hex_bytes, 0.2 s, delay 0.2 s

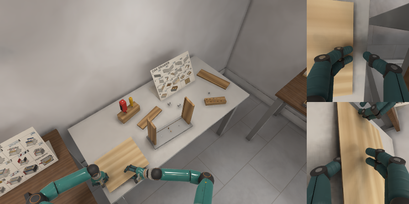R -193 1364 414, -83 53 19, -37 -77 52, 32, tips 0 -25 146, 12 24 147, -12 24 147. L -370 1377 361, -1 100 0, -82 -1 -57, 20, tips 0 19 145, 12 -18 147, -12 -18 147. Base. Camera 1403, -1 80 60, 100 2 0

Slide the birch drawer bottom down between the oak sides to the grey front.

82E8387CA76781F78DC9F8008008008007F38008008008007FC7FB6C9800800800D2F80080080080080080080081A7EF800800800
